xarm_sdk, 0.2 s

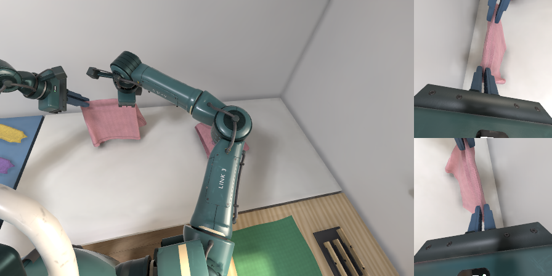R 605 -86 978, 44 23 -87, 89 -2 45, 7. L 607 44 978, 38 -50 -78, -89 2 -45, 7. Base. Camera 51 -209 1444, 58 -21 -78, -22 -97 10
right.set_servo_cartesian([605.2, -86.3, 977.8, 152.4, -12.6, 95.1])
right.set_gripper_position(52)
left.set_servo_cartesian([606.6, 43.5, 978.2, -149.7, -26.1, -105.5])
left.set_gripper_position(50)
base.move(0.0, 0.0, 0.0)

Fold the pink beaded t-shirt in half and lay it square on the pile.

right.set_servo_cartesian([607.9, -86.8, 992.6, 150.8, -12.7, 95.4])
right.set_gripper_position(32)
left.set_servo_cartesian([609.2, 43.0, 993.0, -147.6, -25.4, -106.5])
left.set_gripper_position(38)
